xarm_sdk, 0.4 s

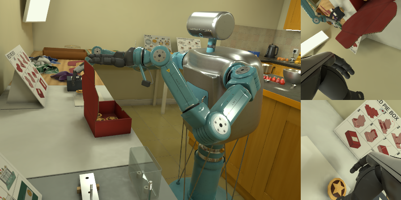R 676 -484 73, 0 0 -100, 98 18 0, 45, tips 15 5 124, 15 88 126, 7 44 75. L 680 153 330, 100 6 0, -6 99 14, 45, tips 15 -17 124, 21 -77 125, 4 -77 125. Base. Camera 784 923 458, -36 -88 -31, -93 35 10
right.set_servo_cartesian([676.1, -483.6, 73.4, 179.8, -0.2, 100.3])
right.set_gripper_position(401)
right.move_thumb(14.8, 5.5, 124.3)
right.move_index(15.5, 87.8, 125.7)
right.move_middle(6.5, 43.6, 74.5)
left.set_servo_cartesian([680.2, 152.6, 329.9, 89.8, 81.7, 93.2])
left.set_gripper_position(400)
left.move_thumb(15.1, -16.7, 124.2)
left.move_index(20.9, -76.9, 125.1)
left.move_middle(3.8, -76.9, 125.0)
base.move(0.0, 0.0, 0.0)

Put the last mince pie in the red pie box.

right.set_servo_cartesian([673.4, -485.3, 31.1, 179.8, -0.1, 100.3])
right.set_gripper_position(400)
right.move_thumb(14.8, 5.6, 124.3)
right.move_index(15.5, 87.9, 125.7)
right.move_middle(6.6, 43.7, 73.8)
left.set_servo_cartesian([680.2, 152.6, 329.6, 89.7, 81.7, 93.2])
left.set_gripper_position(403)
left.move_thumb(15.2, -16.4, 124.2)
left.move_index(20.6, -76.9, 125.1)
left.move_middle(3.8, -77.0, 125.0)
base.move(-0.1, 0.2, 0.0)
